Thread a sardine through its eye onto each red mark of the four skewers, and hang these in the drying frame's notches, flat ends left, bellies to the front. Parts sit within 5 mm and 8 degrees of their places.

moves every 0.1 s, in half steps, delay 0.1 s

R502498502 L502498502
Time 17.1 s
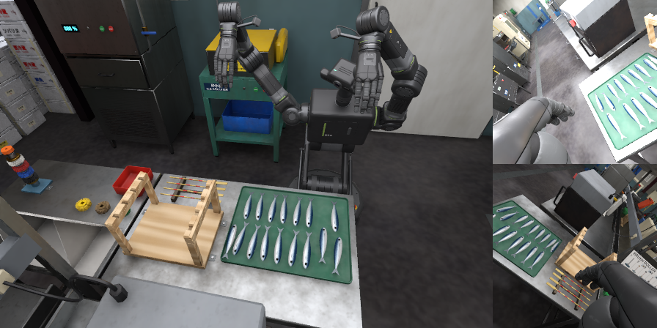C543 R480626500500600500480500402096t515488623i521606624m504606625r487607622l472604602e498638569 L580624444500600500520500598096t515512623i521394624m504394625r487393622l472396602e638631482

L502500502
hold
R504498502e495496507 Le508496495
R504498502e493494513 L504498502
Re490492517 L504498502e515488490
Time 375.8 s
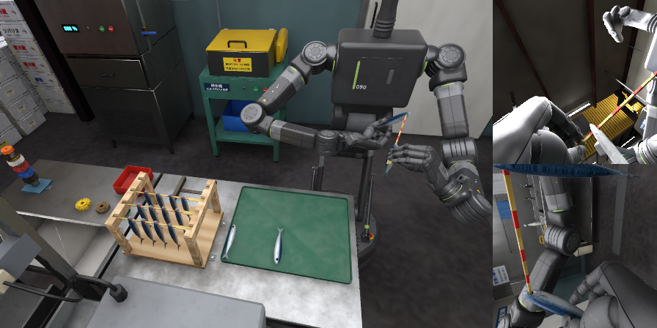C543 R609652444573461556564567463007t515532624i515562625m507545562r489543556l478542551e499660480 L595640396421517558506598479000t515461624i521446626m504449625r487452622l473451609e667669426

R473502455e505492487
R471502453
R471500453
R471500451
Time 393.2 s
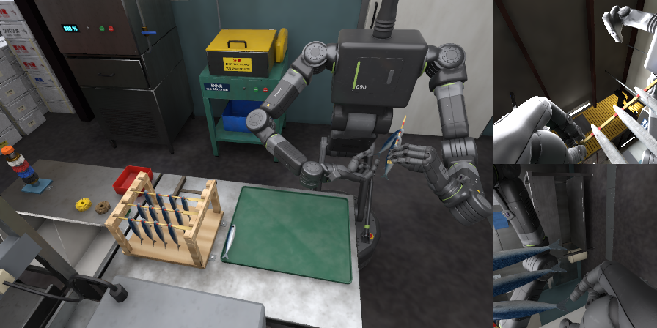C543 R594674426578464552559571461016t516526624i515569626m507544570r490541561l479539556e503665479 L595640396421517558506598479000t516461624i522447626m505449625r487452622l473451609e667669426

R411538461501526542500m500500502r500499503e450446520
R397530455501530548500m500500502r500500502l500500502e444434522
R390528454503532550500r500500502e448432524
R388528454503534550500r500500502l500500502
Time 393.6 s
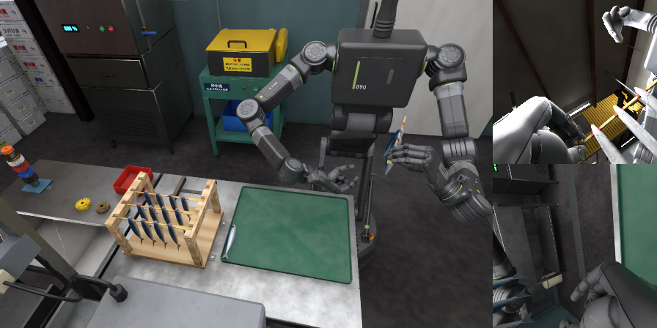C543 R575683417593490534526585455016t516525624i515569626m507544573r491539564l478539558e493654484 L594640396421517558506598479000t516461624i522447626m505449625r487451622l473451609e667669426

R388526454502534552500m500499501
R389524458502534552500r500501501
R389524458502536552500
R389524460502536552500t499499500
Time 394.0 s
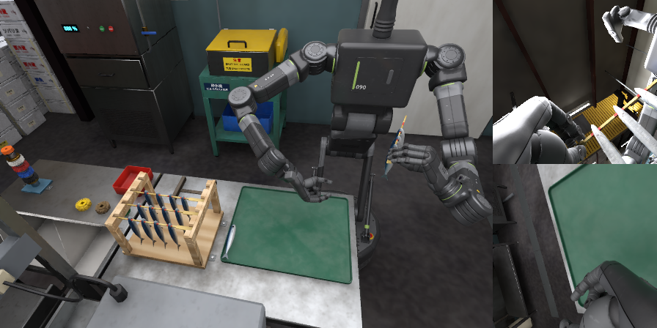C543 R551690407597523511484588455016t516525624i515569626m507543574r491540566l478539559e487643488 L594640396421517558506598479000t516461624i522447626m505449625r487451622l473451609e667669426

R393522461501536550500
R393522463501536550500
R393524463501536550500e495468494
R394524465499536550500
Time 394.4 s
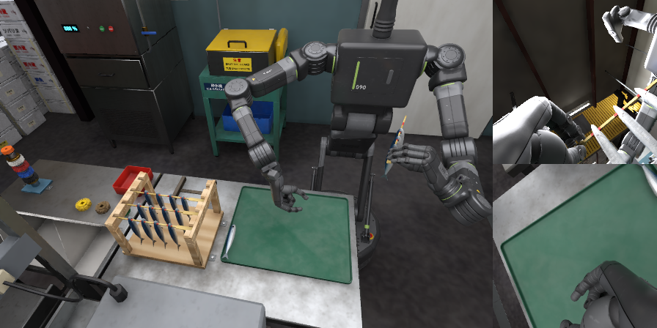C543 R529696399583554489446576465016t515525624i515569626m507543574r491540566l478539559e485637489 L594640396421517558506598479000t516461624i522447626m505449625r487451622l473451609e667669426

R394524465499538550500
R396524469499538550500
R398524471499538550500
R400524473497538551500
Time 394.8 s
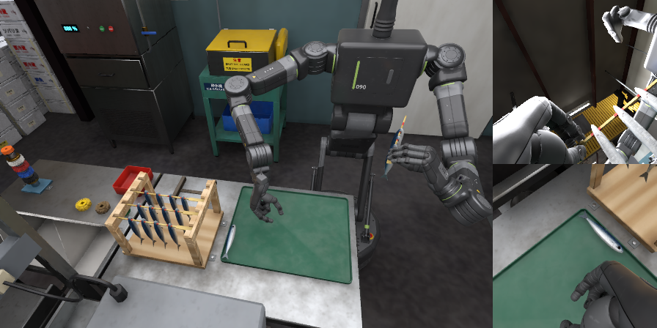C543 R505702392555578471417553484016t515524624i515569626m507543574r491540566l478539559e486634486 L594640396421518558506598479000t516461624i522447626m505449625r487451622l473451609e667669426

R403524474497536551500e518502464
R403524478497538551500e522506459
R407524480497536551500e528512457
R420522485497534545500e531520454
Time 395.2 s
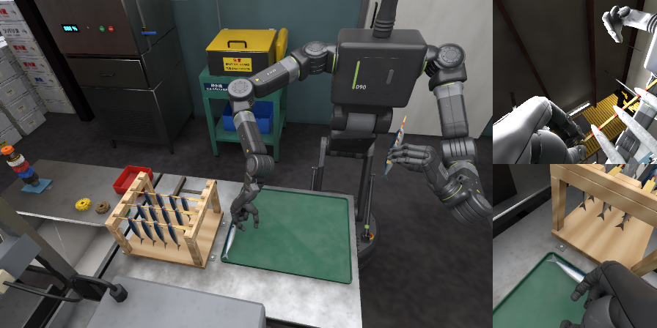C543 R484708387518590461403522506016t515524624i515569626m507543574r491540566l478539559e490635479 L594640396421518558506598479000t516461624i522447626m505449625r487451622l473451609e667669426

R432518487496528541500
R455512493497520528500
R474508497498514518500
R490502501499508510500
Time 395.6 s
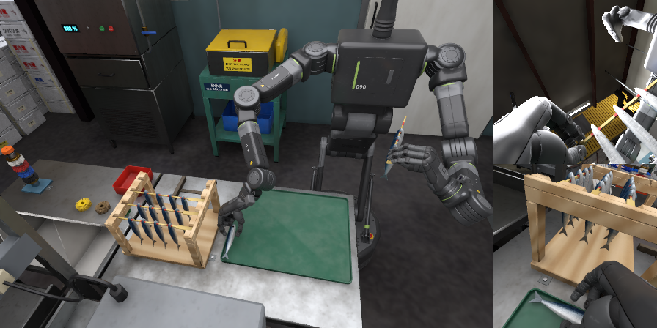C543 R472711385493591458402502521016t515524624i515569626m507543574r491540566l478539559e494638473 L594640396421518558506598479000t516461624i522447626m505449625r487451622l473451609e667669426

Lm500505498r501505497
R502498502
hold
hold
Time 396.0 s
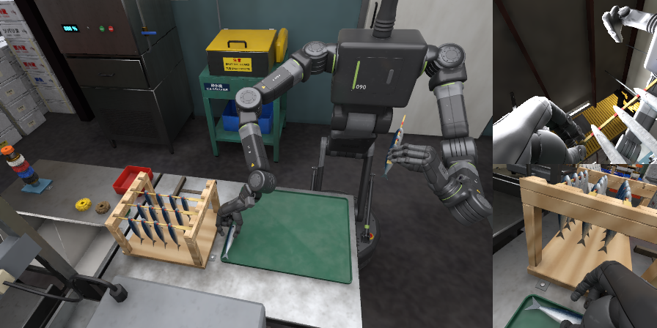C543 R471711385490591459402500522016t515524624i515569626m507543574r491540566l478539559e495639472 L594640396421518558506598479000t516461624i522447626m504449625r488452621l473451609e667669426

R504500498t500501500i500498500
R503500494t500504500i500495500
R502502486i500495500
R502504478t500504500
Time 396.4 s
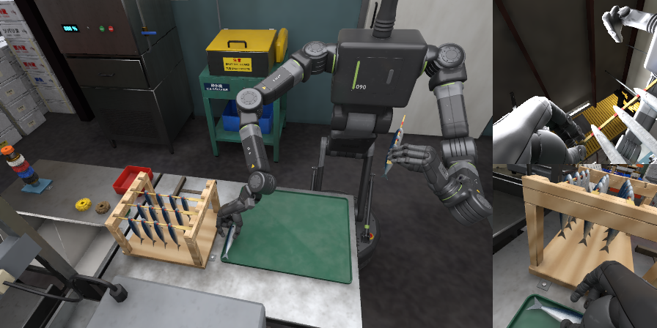C543 R471712383491591459402500522012t515527624i515565626m507543574r491540566l478539559e496640471 L594640396421518558506598479000t516461624i522447626m504449625r488452621l473451609e667669426

R501508470t501500500
R500508466t501505499i501493498m499500499r499500499
R501508468t500501500i500499500m499500500r499500500
R501504472t500502499i501497499
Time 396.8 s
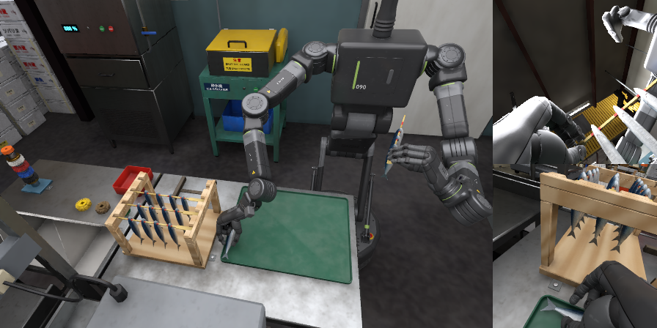C543 R471714376491591459402500522006t516531624i516560625m506543573r490540566l478539559e502642465 L594640396421518558506598479000t516461624i522447626m504449625r488452621l473451609e667669426

R500502482t500506498i501494498m500500498r500501498l501500498
R501498490t500499500i500501500m500500501r501500500l501500500
R502498496t500503500i500498500m500501500r500500499l501500500
R502498500t500506499i500495499m500500498r500500497l500501498
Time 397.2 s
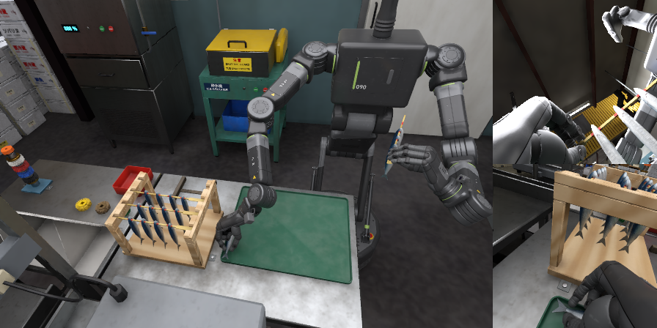C543 R470715373491591459402500522004t515532623i516559624m506543574r490540565l479539559e505643462 L594640396421517558506598479000t516461624i522447626m504449625r488452621l473451609e667669426

R502502502500498500500t501509498i501492497r500500497l500500497
R502504502t500496501i499506501m500500501r500500502l500500501
R502510502500500500500t499493502r500500502
R506512501r500500502l500500502
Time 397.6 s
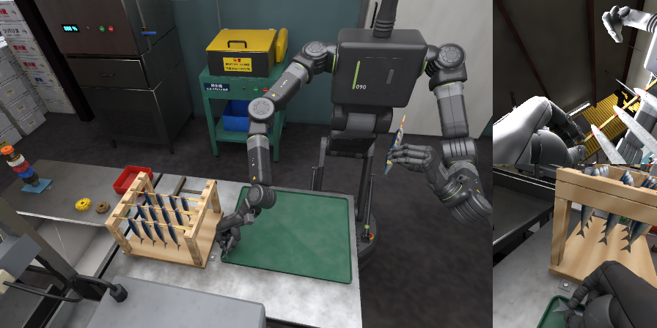C543 R470716373491591459402500521003t516534623i516560624m506544573r490540565l479539558e506644461 L594640396421518558506598479000t516461624i522447626m504449625r488452621l473451609e667669426

R508512501m500500501r500500501l500500501
R508508501
R512506501
R518502500
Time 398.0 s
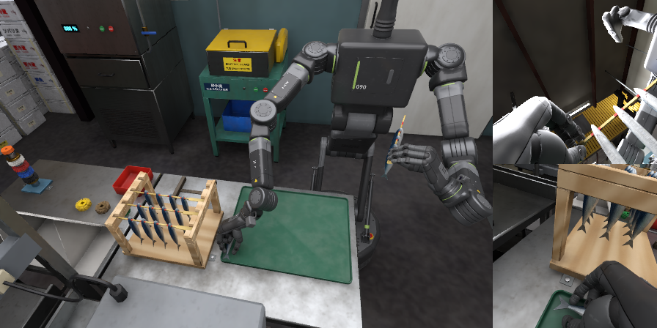C543 R472719373491591459402500521007t515531624i516562625m506544574r490540566l479539559e507646461 L595640396421517558506598479000t516461624i522447626m504449625r488452621l473451609e667669426

R524498497
R526496497t500498501
R522488498e502490496
R514478498e496484496
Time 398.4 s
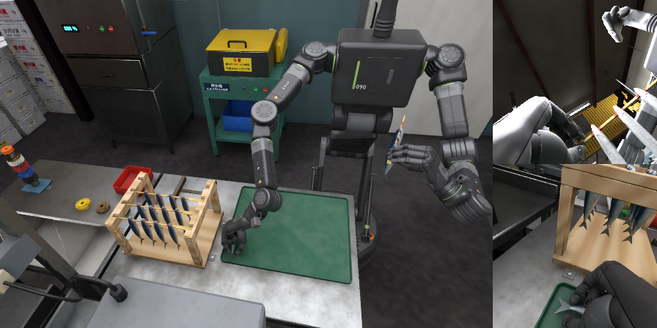C543 R476718372491591459402500521008t515531624i515562625m506544574r490540566l479539559e508645460 L594640396421517558506598479000t516461624i522447626m504449625r488452621l473451609e667669426

R504474502 Li498513495m500506497r501504498
R502478502t500497500i500503501
R499484506500496500500t500495499i500506500
R499490512500492500500t500495500
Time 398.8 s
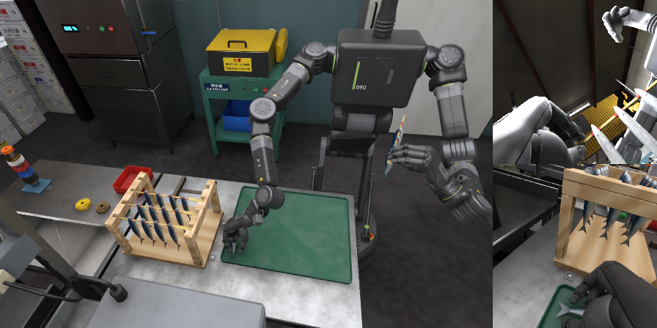C543 R476714372491591459402500521011t515528625i516565626m506544574r490540566l479539559e506643461 L595640396421517558506598479000t516461624i523447626m504449625r488452621l473451609e667669426

R496490521500486500500t500497500
R497490526500480500500
R496488537500472500500
R497486543500468500500
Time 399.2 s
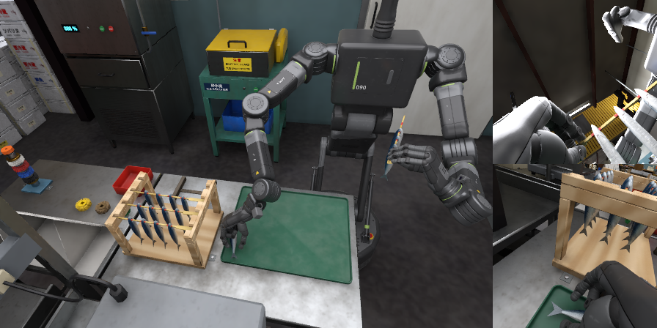C543 R476713377497591458400500508016t515525625i516568625m506544574r490540566l479539559e498640469 L595640396421517558506598479000t516461624i523447626m504449625r488452621l473451609e667669426

R494486541500470500500
R496488535500474500500
R499492524500482500500
R502494516500488500500
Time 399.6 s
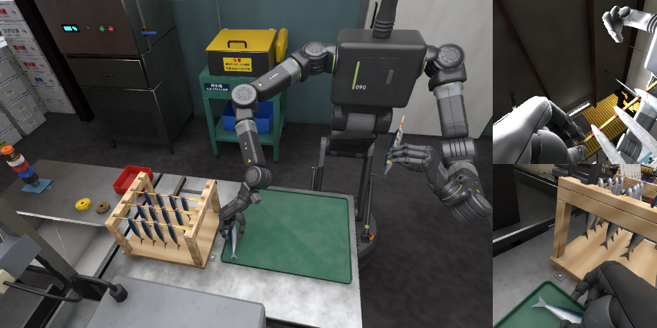C543 R475711384504591458401500490016t515525625i516568625m506544574r490540566l479539559e490638479 L594640396421518558506598479000t516461624i523447626m504449625r488452621l473451609e667669426

R503496508
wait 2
R502496502
hold
R502494502
hold
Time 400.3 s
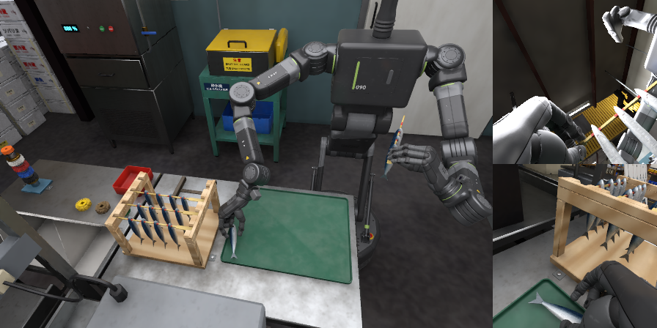C543 R475711385505591458401500488016t515525625i516568625m506544574r490540566l479539559e489637480 L594640396421518558506598479000t516461624i523447626m504449625r488452621l473451609e667669426

R504494500
hold
hold
hold
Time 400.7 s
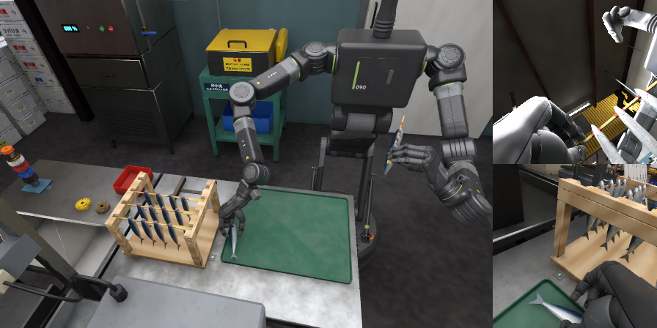C543 R475711384505591458401500488016t515525625i516568625m506544574r490540566l479539559e489637480 L594640396421517558506598479000t516461624i523447626m504449625r488452621l473451609e667669426

R500506502500504500500e505500491
R500516502498508500500e510508483
R500528500498510500500e514514482
R500534502500510500500 Lt502477490i497514494m501507497
R500530502500508500500
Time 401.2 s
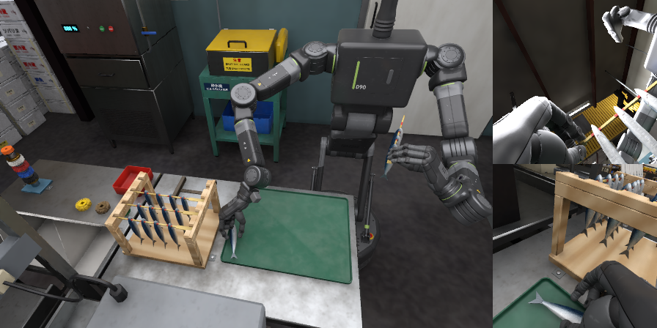C543 R474715384503590457400500493016t515525625i516568625m506544574r490540566l479539559e491639478 L594640396421518558506598479000t516461624i522447626m504449625r488452621l473451609e667669426

R500518502
R500508502i499502501
Li500513494m500505497
Ri498504501
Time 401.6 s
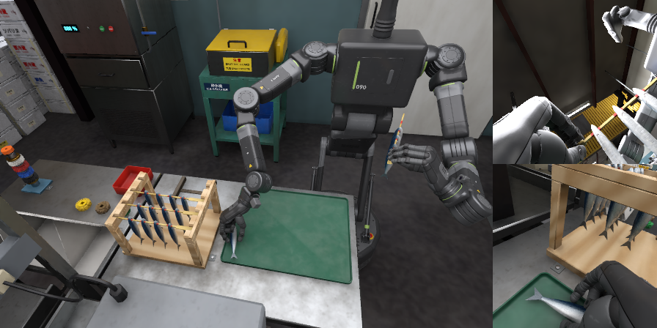C543 R474718384502590457400500495015t515525625i516566625m506544574r490540566l479539559e492641477 L595640396421517558506598479000t516461624i520447626m505450625r488452621l473451609e667669426

Rt500504500i499500501
Rt500506500i500496500
hold
Rt499506500i500494500
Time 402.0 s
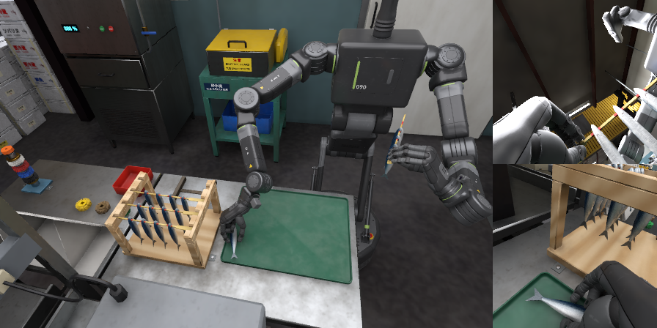C543 R474718384502590457400500495011t516528625i515564626m506543574r490540566l479539559e492641477 L595640396421517558506598479000t516461624i521447626m505449625r488452621l473451609e667669426

Rt499501500i500499500
Rt500510497i501492497m500500499r500500499l500500499
Rt501518494i503484494m500500497r500500497l501500497
Rt501523492i503480492
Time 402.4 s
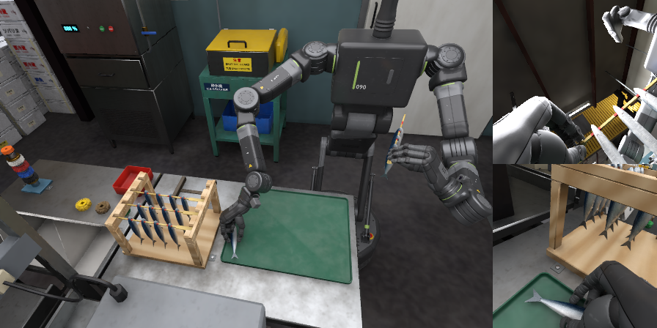C543 R474719384502590457400500496008t516529625i516562625m506544574r490540565l478539559e492641477 L595640396421517558506598479000t516461624i521447626m505449625r488452621l473451609e667669426

Rt501522492i503480492m500500497r500500497
R502494504t501522492i504479492m500500497r500500497l501500498
R502486504i504479492m500500497l500500498
R507474505t500518494i503482493m500500497r500500497l500500498
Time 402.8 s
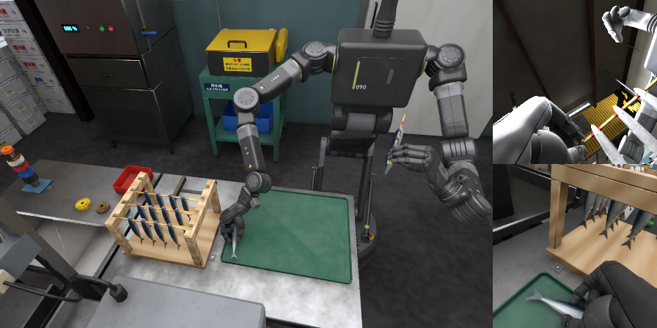C543 R474718384502591458400500495006t517531624i517561625m506544570r490540562l479539556e492641477 L594640396421517558506598479000t516461624i521447626m505449625r488452621l473451609e667669426

R513464511500502500500t500516495i501484494m500500497r500500497l500500498
R529464523500506500500t500514496i501487496m500500497l500501498
R544470533500510500500t500509497i500491497m500500497r500501497l500501498
R561480544500514500500t501510497i501490497m500500497l500501498e493492509
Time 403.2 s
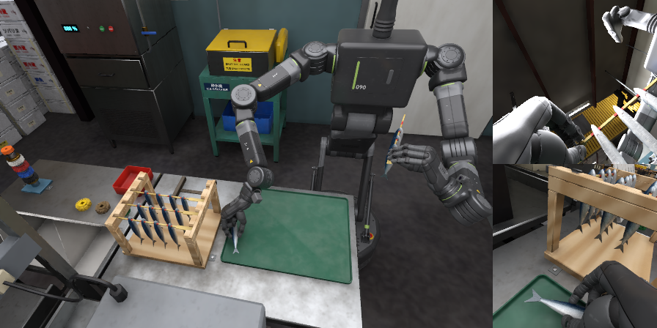C543 R478713387501591457400500498007t516531624i516562625m506544566r490540559l479540553e490638480 L594640396421518558506598479000t516461624i521447626m505449625r488452621l473451609e667669426

R572490553500516500500t501513496i501487496e496496504
R579496558500518500500t502516495i503485495m500501498r499501499l500501499
R579500560502518500500t502518495i503483494
R577500560502518500500t502520494i503481493r499502499
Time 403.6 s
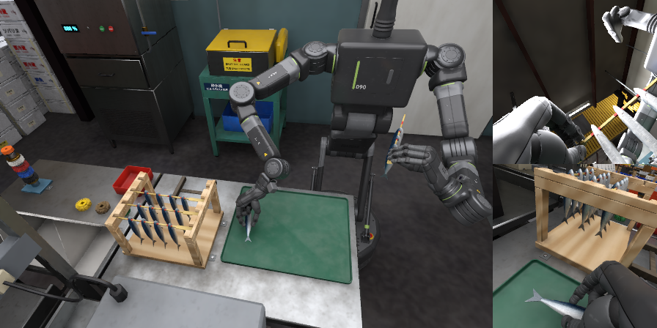C543 R491711397496590457400500509007t516531624i516561625m506544563r490541557l478541551e489638481 L595640396421517558506598479000t516461624i521447626m505449625r488452621l473451609e667669426

R579498560500518500500t502522492i503479491
R579498560500518500500e512514485 Lm500506497r500503499
R579498558500518500500e516516480
R572502553500516500500i504479492e518518480
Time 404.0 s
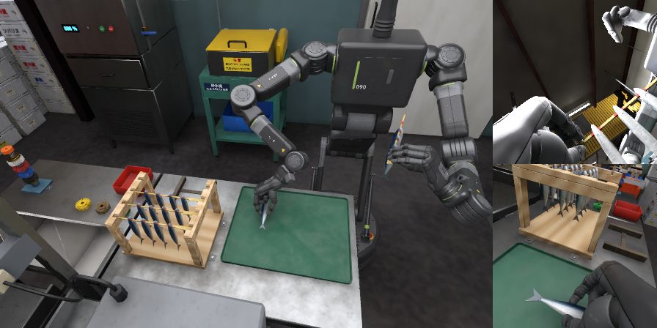C543 R506711409491590458402500521006t516532624i515561625m506545563r490542556l478541551e491641479 L594640396421518558506598479000t516461624i521447626m504449625r487452621l473451609e667669426

R563508545502514500500
R544518533502510500500
R528522521500506500500t502518494i502480493
R513526513t501511497i500487496e510526499
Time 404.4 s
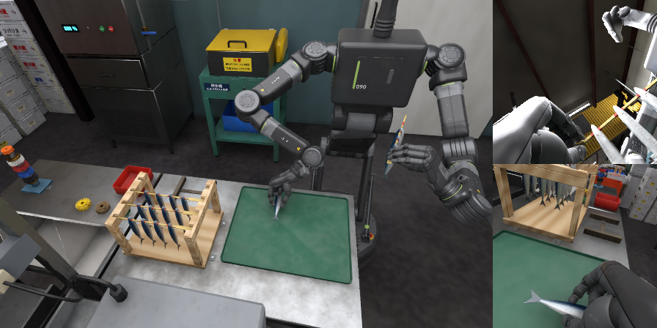C543 R517713416487591460405500530006t515532624i517562625m506545563r490542556l478541551e494646477 L595640396421517558506598479000t516461624i521447626m504449625r487452622l473451609e667669426

R507524505t502508498i500490497e508524501
R502518502e506518503
R502508500t501507498i501492498
R502504502t499503499i500497499
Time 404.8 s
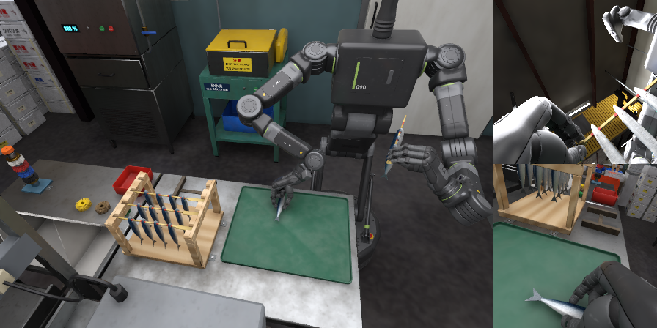C543 R518718417487590459405500530008t516531624i516562625m506545563r490542556l478541551e495649477 L595640396421517558506598479000t516461624i521447626m504449625r487452622l473451609e667669426

Rt499500500i500501500 Lt501478490i499512495m501507496r501504498
Rt499499500i500501500
Ri500502500
Rt500498500i500502500 Lm500506497
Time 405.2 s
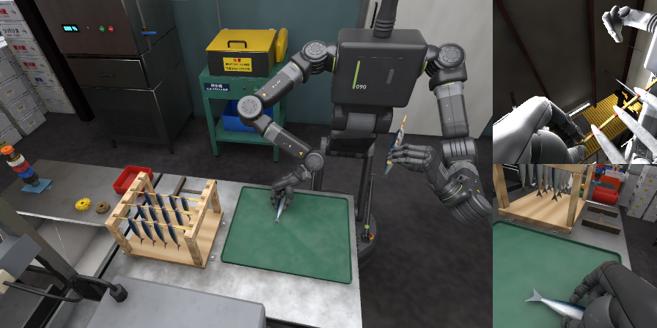C543 R518718417487590459405500530011t516529624i515564626m506545563r490542556l478541551e495649477 L595640396421517558506598479000t516461624i522447626m505449625r487452621l473451609e667669426

Rt500495500i500505500m500500502r500499501l500499501
Rt499494500i500505500r501497503l500499504
Rm500499507r500498506l500499503
Rt499496500m500500506l501499506
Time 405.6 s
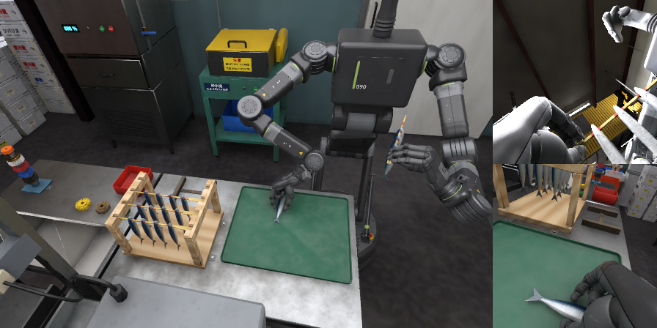C543 R518718417487590459405500530017t516525624i515569626m506544566r490540559l478540554e495649477 L595640396421517558506598479000t516461624i522447626m505449625r487452621l473451609e667669426

Ri499500500m500500506r500500503
R502492502t499498500m500500502r500500502l501499504
R502484502t499499500m500500502r500500502l500500502
R500470500t499501500i500499500m500500502r500500502
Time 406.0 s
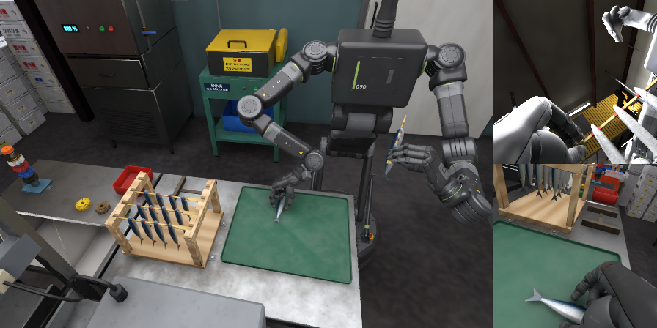C543 R518717417487591459405500530020t515522624i515570626m506544571r490540563l479539559e495649477 L595640396421517558506598479000t516461624i522447626m505449625r487452621l473451609e667669426

R500460500t500502500r500500502l500500501
R500464502m500500502r500500502
R502474502
R502486502
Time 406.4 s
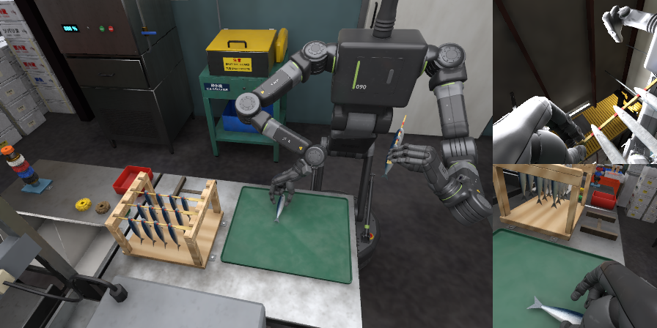C543 R518711417487590459405500530018t515524624i515569626m507544573r490540565l478539560e494647478 L595640396421517558506598479000t516461624i522447626m505449625r487452621l473451609e667669426

Rm500500501
Rt500501500
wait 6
R502498498502496498500
R501496494506488497500 Lt500478491r501505497
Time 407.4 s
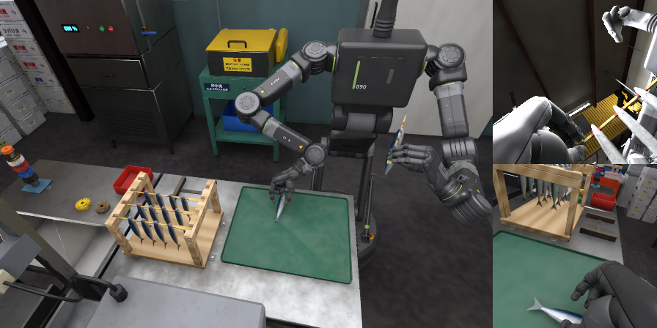C543 R518711417487591460405500530017t515525624i515569626m507544574r490540566l478539560e494646478 L595640396421517558506598479000t516461624i522447626m505449625r487452621l473451609e667669426

R499492488510476495500
R498490484513464493500e479470514
R498486478517452490500e476462519
R497484476519446488500e475462525
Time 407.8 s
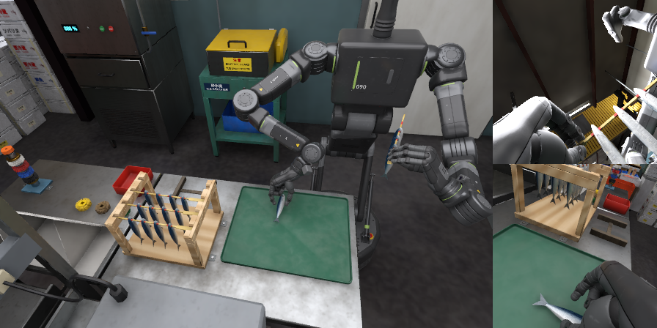C543 R518710414498594465401503512017t515525624i515569626m507544574r490540566l478539560e490641480 L595640396421517558506598479000t516461624i522447626m505450625r487453621l473451609e667669426

R499484476517442488500e477464527
R499486476517442488500
R500486478515442490500
R500486480515440490500
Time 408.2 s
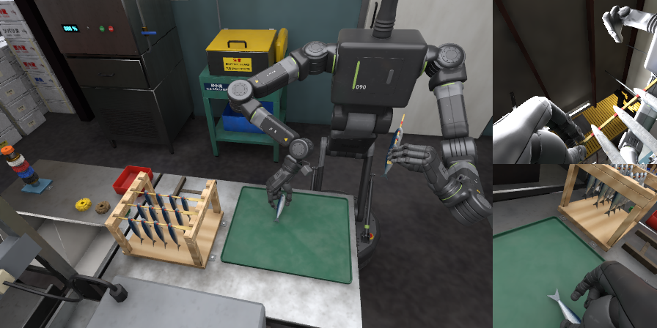C543 R518708410517596480404512474017t515525624i515569626m507544574r490540566l478539560e486635485 L594640396421518558506598479000t516461624i522447626m505450625r487453621l473451609e667669426

R500486482513440491500
R500488484511440489500
R500488486509438489500
R501490488509438491500
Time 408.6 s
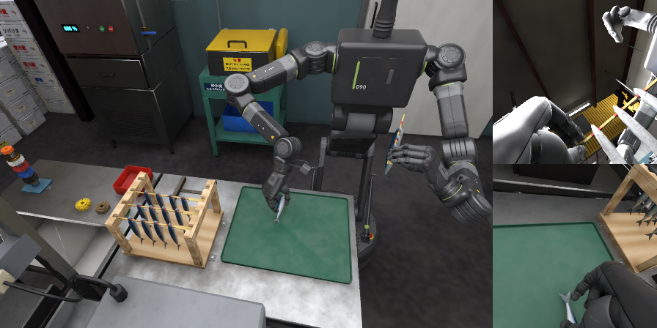C543 R518706407529596499424522439017t515525624i515569626m507544574r490540566l478539560e484632489 L594640396421517558506598479000t516461624i522447626m505450625r487453621l473451609e667669426

R501492490507438491500e498486500
R501494492505440491500e500486496
R501496494503438490500
R504496498501438490500
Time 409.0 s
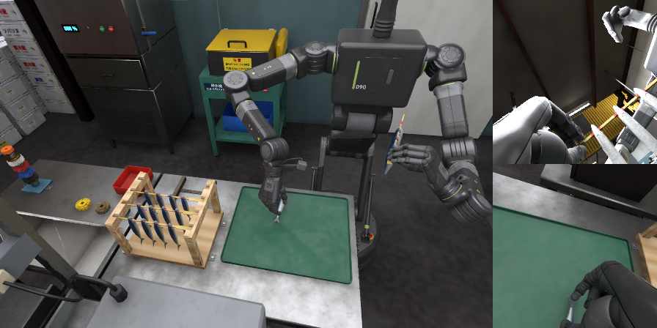C543 R518705405532593517457530415017t515525624i515569626m507544574r490540566l478539560e484630489 L594640396421518558506598479000t516461624i522447626m505450625r487453621l473451609e667669426

R502498500499440490500
R502500502499438488500
R502500504499438488500 L502498504502500500500
R503502508497438488500 L502498502504500498500e508496497
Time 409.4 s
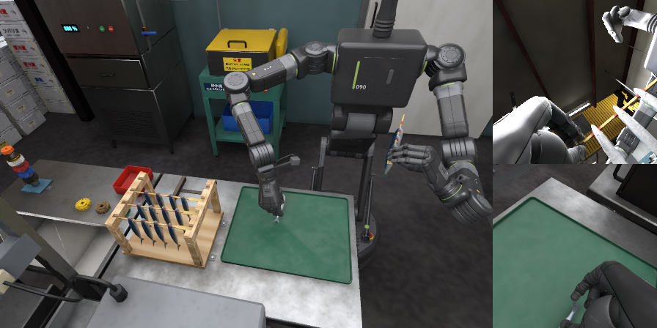C543 R518705405530591530499532405017t515525624i515569626m507544574r490540566l478539560e485632487 L594640396421518558506598479000t516461624i522447626m505450625r487453621l473451609e667669426

R501504510495440487500 L504498502506502497500e512492495
R501506510494438485500 L504496502506502497500e511492493
R501506512492440485500 L502496502506502497500
R502506514490440485500 L502496502504502498500
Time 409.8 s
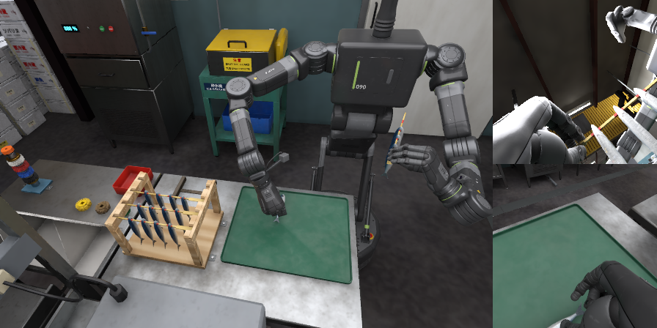C543 R518706407524589538540527412017t515525624i515569626m507544574r490540566l478539560e488637483 L595640396422517560508598482000t516461624i522447626m505450625r487453621l473451609e669668425

R500508516490440485500
R500510518490440483500 Lt499477490r502504499
R500510520490440483500
R500510520490442483500
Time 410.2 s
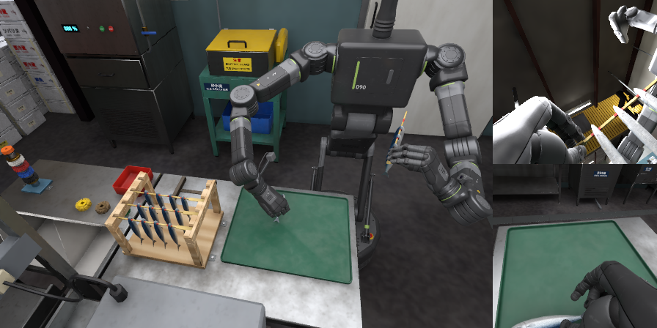C543 R517708410518589541574515435017t515525624i515569626m507544574r490540566l478539560e492642477 L594640396422517560508598483000t516461624i522447626m505450625r487452621l473451609e669668425

R502508518490448485500e528512463
R502510518492454485500
R502506514495466490500
R503502510495480494500
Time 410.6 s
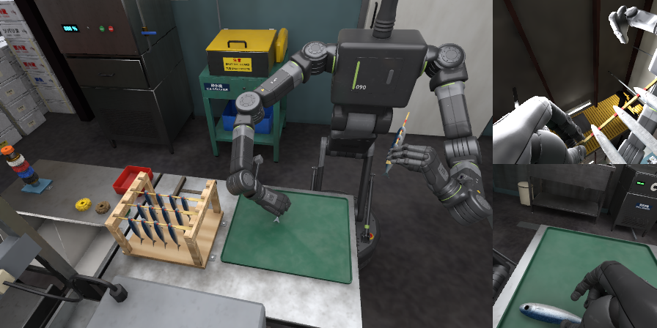C543 R517711413514590541593502463017t515525624i515569626m507544574r490540566l478539560e497645471 L595640396422517560508598483000t516461624i522447626m505449625r488452622l473451609e669668425

R503498506498490498500 Li499511495r501505497
hold
hold
hold
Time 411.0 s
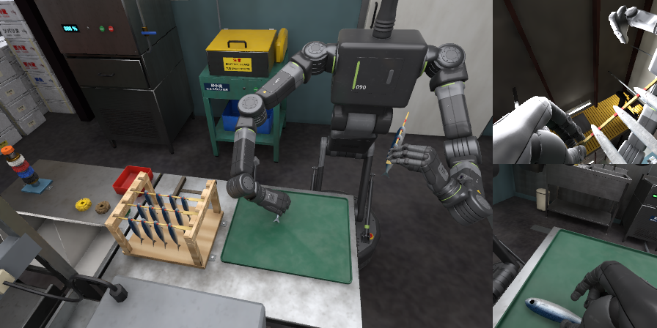C543 R517711414513591540595500470017t515525624i515569626m507544574r490540566l478539560e498645471 L594640396422517560508598483000t516461624i522447625m505449625r488452621l473451609e669668425

R502508504500498500500
R502518504
R503530506500498500500
R505532506500498500500
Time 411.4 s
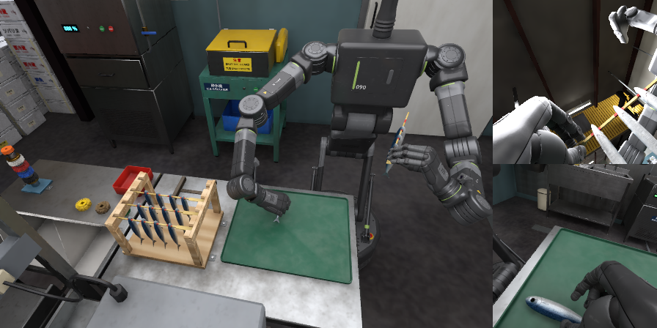C543 R517713415513590541596500470017t515525624i515569626m507544574r490540566l478539560e499647470 L595640396422517560508598483000t516461624i522447625m505449625r488452621l473451609e669668425

R504528504
R502518502t500502500i500496500
R502508502t500505500i500494500
Ri500494500
